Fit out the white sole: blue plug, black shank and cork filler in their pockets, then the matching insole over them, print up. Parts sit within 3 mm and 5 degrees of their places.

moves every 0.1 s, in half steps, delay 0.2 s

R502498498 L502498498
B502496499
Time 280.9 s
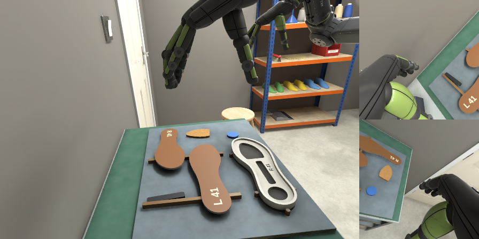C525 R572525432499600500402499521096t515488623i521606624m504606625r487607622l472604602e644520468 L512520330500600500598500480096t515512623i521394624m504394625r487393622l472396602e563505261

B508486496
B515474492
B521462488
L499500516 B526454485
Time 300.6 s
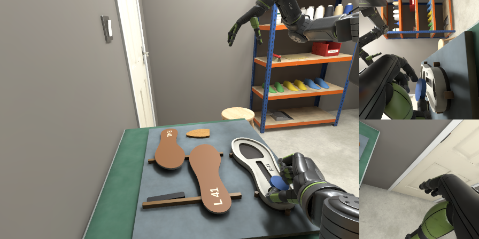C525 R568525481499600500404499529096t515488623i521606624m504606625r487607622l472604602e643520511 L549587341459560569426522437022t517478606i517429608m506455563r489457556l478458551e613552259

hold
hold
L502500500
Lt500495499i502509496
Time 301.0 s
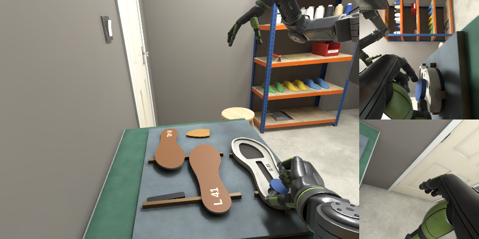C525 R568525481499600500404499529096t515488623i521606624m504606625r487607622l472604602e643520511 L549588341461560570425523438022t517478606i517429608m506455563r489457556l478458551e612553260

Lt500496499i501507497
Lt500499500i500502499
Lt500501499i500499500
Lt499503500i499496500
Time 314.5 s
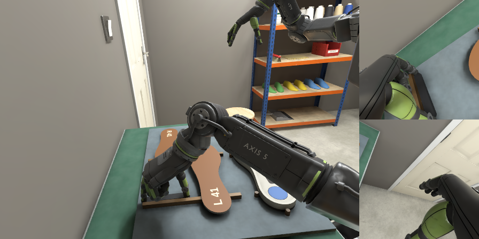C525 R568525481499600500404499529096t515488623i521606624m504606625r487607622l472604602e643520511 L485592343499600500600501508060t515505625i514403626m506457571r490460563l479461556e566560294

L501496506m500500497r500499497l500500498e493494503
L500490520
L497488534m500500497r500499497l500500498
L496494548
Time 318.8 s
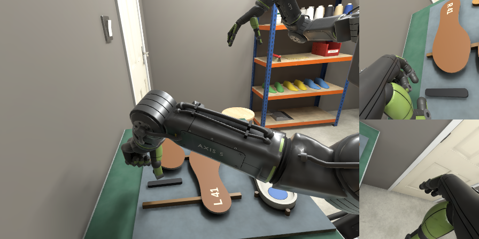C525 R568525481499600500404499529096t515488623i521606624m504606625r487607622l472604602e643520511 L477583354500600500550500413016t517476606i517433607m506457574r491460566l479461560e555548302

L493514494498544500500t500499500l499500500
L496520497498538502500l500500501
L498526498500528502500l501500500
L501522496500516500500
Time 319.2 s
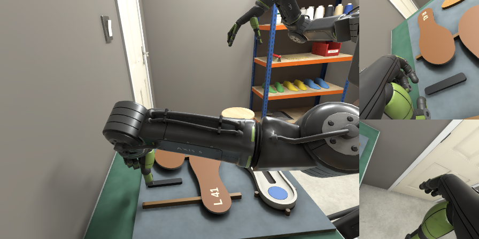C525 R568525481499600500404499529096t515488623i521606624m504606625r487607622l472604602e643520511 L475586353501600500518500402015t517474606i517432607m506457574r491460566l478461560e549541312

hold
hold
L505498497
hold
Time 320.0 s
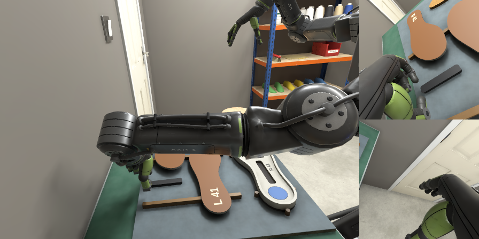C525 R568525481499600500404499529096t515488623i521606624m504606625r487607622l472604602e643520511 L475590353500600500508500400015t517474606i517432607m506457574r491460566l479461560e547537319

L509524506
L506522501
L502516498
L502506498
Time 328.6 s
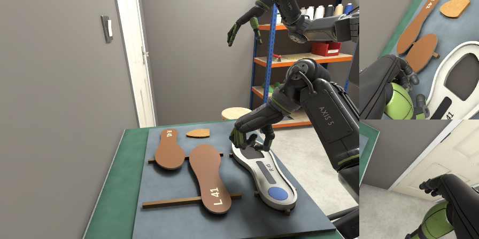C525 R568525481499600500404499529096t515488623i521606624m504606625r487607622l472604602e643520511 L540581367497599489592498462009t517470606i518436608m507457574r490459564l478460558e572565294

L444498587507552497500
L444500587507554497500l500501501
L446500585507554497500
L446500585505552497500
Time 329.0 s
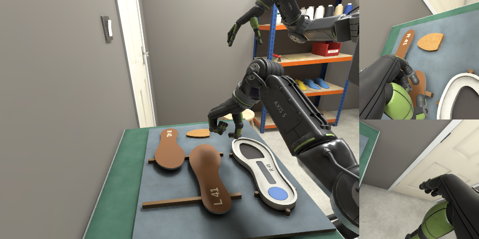C525 R568525481499600500404499529096t515488623i521606624m504606625r487607622l472604602e643520511 L527581387497600493570497429009t517470606i518436608m507457574r490459566l479460559e563562305

L447504581505550497500
L450510578505550497500
L461518560504544499500
L476524536504534499500
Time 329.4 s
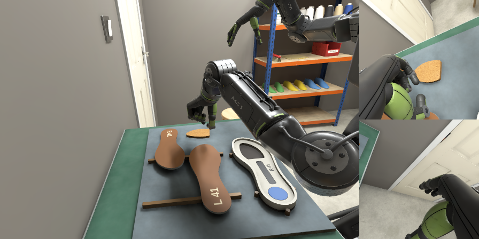C525 R568525481499600500404499529096t515488623i521606624m504606625r487607622l472604602e643520511 L515581406499600496537497407009t517470606i518436608m507457574r490459566l478461559e555556321

L489522516502522498500
L497510504
L500502498
hold
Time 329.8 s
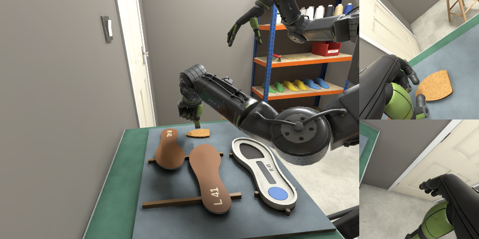C525 R568525481499600500404499529096t515488623i521606624m504606625r487607622l472604602e643520511 L509586416500600498511498401009t517470606i518436608m507457574r490459566l478461559e553552333

hold
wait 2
Lt501503505i499496506
Lt501514514i498484515
Lt500528518i497468516
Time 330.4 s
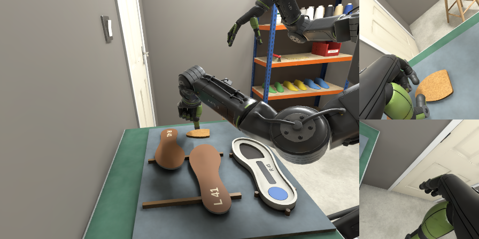C525 R568525481499600500404499529096t515488623i521606624m504606625r487607622l472604602e643520511 L509586416500600498510498401009t517470606i518436608m507457574r490459566l478461559e553552334

Lt500535513i499465509
Lt498529504
Lt498516498i501490498
Lt498506498
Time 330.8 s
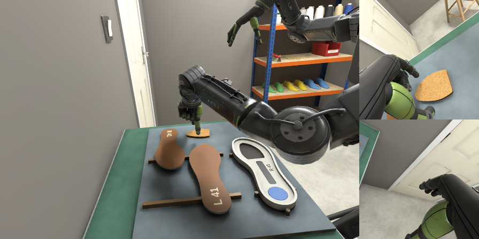C525 R568525481499600500404499529096t515488623i521606624m504606625r487607622l472604602e643520511 L509586416500600498510498401051t518496625i514405625m507457574r490459566l478461559e553552334

hold
hold
hold
hold
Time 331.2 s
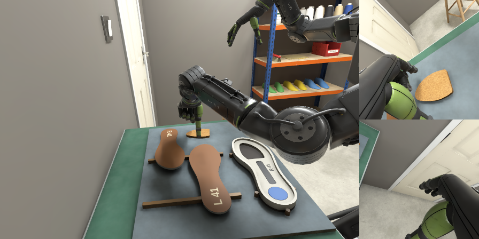C525 R568525481499600500404499529096t515488623i521606624m504606625r487607622l472604602e643520511 L509586416500600498510498401070t516512623i515399625m507457574r490459566l478461559e553552334

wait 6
L502498498t500498501i499500500
L512500502t500485501i500511500
L521502508502500500500t500490502i500503501
L523506509t499494500i500501499
L521510508t499497500i500501499
L515514505i500502499
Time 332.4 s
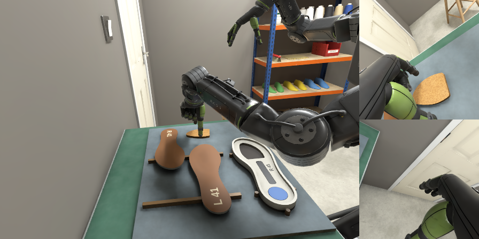C525 R568525481499600500404499529096t515488623i521606624m504606625r487607622l472604602e643520511 L511587417500600499510499401056t516501625i515404626m507457574r490459566l478461559e553553333

L510520502t500495500i500504500
L504520499t500497500i500503500
L500516498t500493500i500508501m500500498r500500499l501499499
L500508498t500499500i500502500m499500500r500501500l501500500
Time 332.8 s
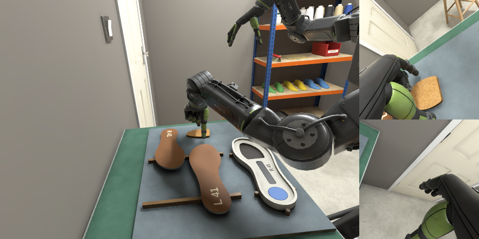C525 R568525481499600500404499529096t515488623i521606624m504606625r487607622l472604602e643520511 L514591419500600499510499401051t515498625i515407625m507457574r490459566l478461559e555555333

Lt500493500i500507500m500500499r500500499l500500499
Lt500503500i500498500m500500501r500500501l500500501
Lm500500501
Lt500497500i500504500
Lt500497500i500502500
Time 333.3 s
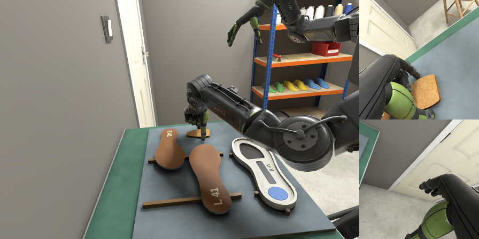C525 R568525481499600500404499529096t515488623i521606624m504606625r487607622l472604602e643520511 L514593419500600499510499401043t515493625i515414626m506457573r490460565l479461559e555556334

hold
Lt500497500i500503500
Li500502500
hold
Lt500497500i500503500
Lt500497500
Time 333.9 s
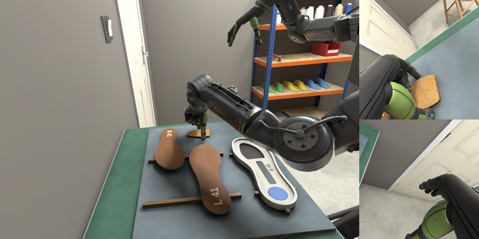C525 R568525481499600500404499529096t515488623i521606624m504606625r487607622l472604602e643520511 L514593419500600499510499401039t515490625i515415626m506457574r490459566l479461560e555556334

Li500503500
Lt500497500i500503500
Lt500500499i500501500
Lt501495499i501505499m500500499r500500498l500500499
Lt501491499i501510499m500500497r500500497l500500497
Lt501490499i501510499l501500497
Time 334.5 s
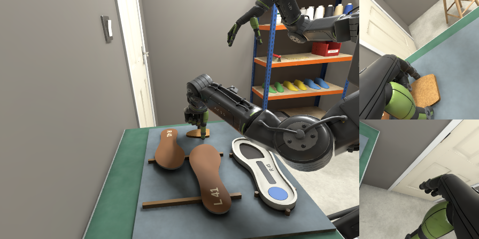C525 R568525481499600500404499529096t515488623i521606624m504606625r487607622l472604602e643520511 L514593419500600499510499401037t515488624i515417626m506457574r490459566l479461560e555556334

Lt500487499i500512499m500500497r500500497
Lm500500497r500500497l501499497
Li501512499m500500497
Lm500500497r500500497
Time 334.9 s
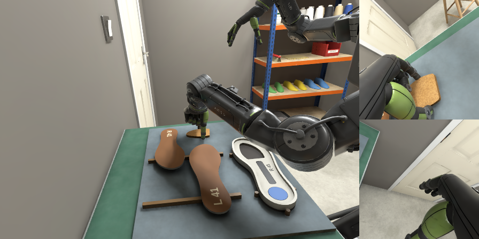C525 R568525481499600500404499529096t515488623i521606624m504606625r487607622l472604602e643520511 L514593419500600499510499401034t515487624i515419625m506457571r490460563l479461557e555556334

Lm500500497r500500497l500500498
L502496498
L502482498500502500500m500500497r500499497l500500498
L503468496500504500500
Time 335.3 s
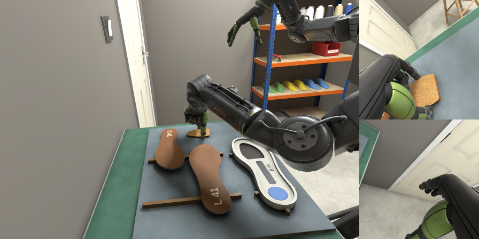C525 R568525481499600500404499529096t515488623i521606624m504606625r487607622l472604602e643520511 L514593419500600499510499401034t515486624i515419625m506456567r491460559l479460554e555556334

L508454489500514500500
L517448479500528500500t501488499m500499498r499499499l500499499
L530460463498540498500
L540478451499548496500
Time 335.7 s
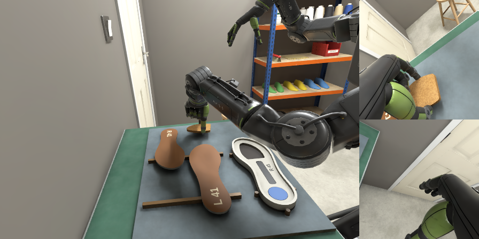C525 R568525481499600500404499529096t515488623i521606624m504606625r487607622l472604602e643520511 L515586418500600499502499400034t515486624i515419625m506456565r491459557l479460552e554554333

L546490444499552496500m500499499r500499499l500499499
L548496442497552495500
L550498443497552495500
L548498442497552495500
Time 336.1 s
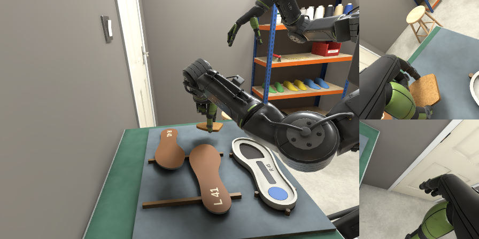C525 R568525481499600500404499529096t515488623i521606624m504606625r487607622l472604602e643520511 L524581407501600497467498406035t515486624i515419625m506455563r490458556l478458551e553552328

L548498442497552495500
L550500443497552495500
L550502443497552495500e497490475
L548502442497552495500e492478470
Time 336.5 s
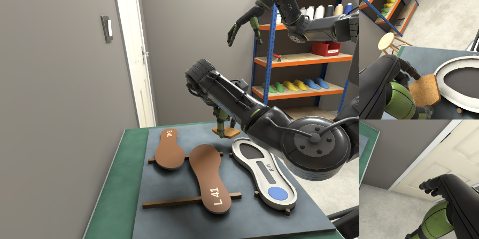C525 R568525481499600500404499529096t515488623i521606624m504606625r487607622l472604602e643520511 L534581395503600495433498426035t515486624i515419625m506455563r490457556l478458551e553552323

L546504446496552497500e489472471
L540510451496550497500e489470475
L529514465499540496500e488472487
L518514479499526496500e493480494
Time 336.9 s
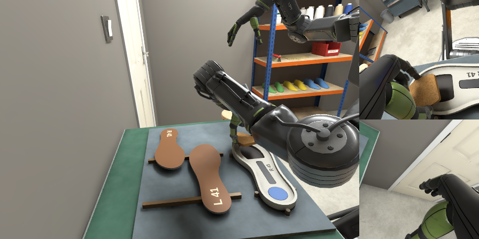C525 R568525481499600500404499529096t515488623i521606624m504606625r487607622l472604602e643520511 L544582384502600491410498457035t515486624i515419625m506455563r490457556l478458551e552549317

L508510489498514498500e496490501
hold
hold
hold
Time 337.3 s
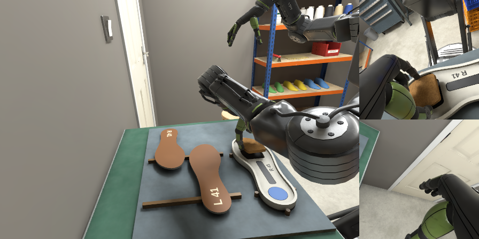C525 R568525481499600500404499529096t515488623i521606624m504606625r487607622l472604602e643520511 L547585380502599490404500474035t515486624i515419625m506455563r490457556l478458551e550545315

L503510496500498502500
L503520496
L500518498502498502500
L500510502
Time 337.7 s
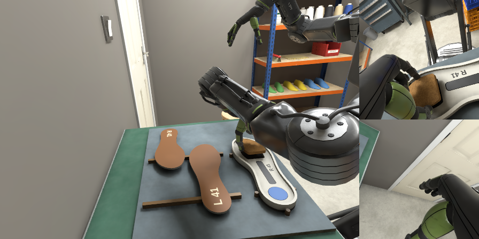C525 R568525481499600500404499529096t515488623i521606624m504606625r487607622l472604602e643520511 L548587380502599490404499473035t515486624i515419625m506455563r490457556l478458551e550545314

L499506504
L499502504
hold
hold
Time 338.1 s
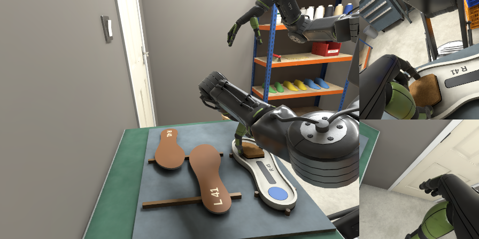C525 R568525481499600500404499529096t515488623i521606624m504606625r487607622l472604602e643520511 L547589381501600490404498472035t515486624i515419625m506455563r490457556l478458551e551546315

Lt501491499i500509499
Lt500497500i500503500
Lt500501500i500499500
Lt500503500i500497500
Lt500504500i500496500
L502498498
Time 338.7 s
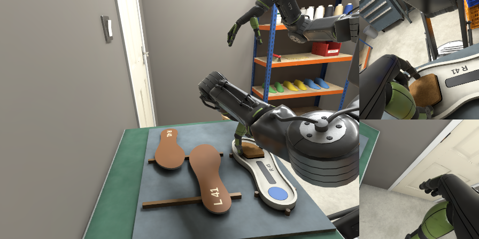C525 R568525481499600500404499529096t515488623i521606624m504606625r487607622l472604602e643520511 L547589381501600490404498472037t515487624i515417625m506455563r490457556l478458551e551546315

Lt500503500i500499500m500501504r500502502l500501501
Lm500501506r500502506l501502505
Lr500500505l500502504
Lm500500506r500501504l501502504
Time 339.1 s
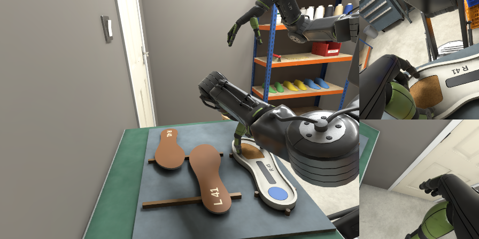C525 R568525481499600500404499529096t515488623i521606624m504606625r487607622l472604602e643520511 L547589381501600491404498472042t515491624i515414625m506455564r490459557l478459551e551546315

Lm500500505r500500502l500501504
Lm500501505r500500502
Lr500500502
L500496498t500506500i500494500r500500502l501500502
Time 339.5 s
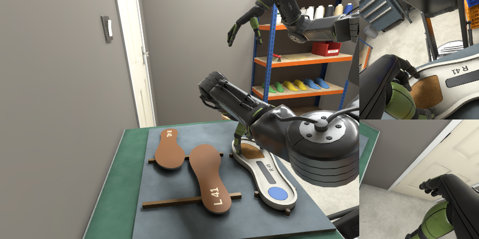C525 R568525481499600500404499529096t515488623i521606624m504606625r487607622l472604602e643520511 L547589381501600491404498472042t515492624i515414625m506456572r490459562l479461557e551546315

L500482498500494500500t500508500i500493500m500500501r500500502
L498468498500486500500r500500502
L490466500502470500500t500506500
L479472502502454500500t500502500
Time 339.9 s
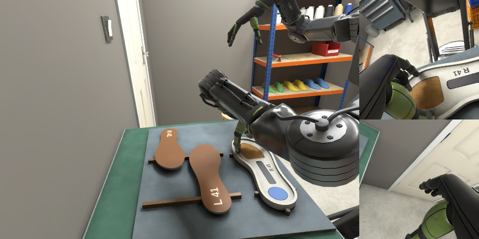C525 R568525481499600500404499529096t515488623i521606624m504606625r487607622l472604602e643520511 L547587381501600490405498469050t515497625i515408625m506457574r490459565l479461559e551546315

L469482504502446500500
L462490505502444502500
L458494506502444502500t500499500
L458496508504444503500e505494475
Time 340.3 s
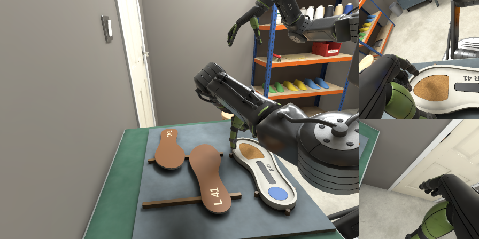C525 R568525481499600500404499529096t515488623i521606624m504606625r487607622l472604602e643520511 L542582382504600492421498439054t515500624i515407625m506457574r490459565l479461560e551545310

L458498506504444501500
L458496506502446502500
L458498508502446502500
L458498508502444502500
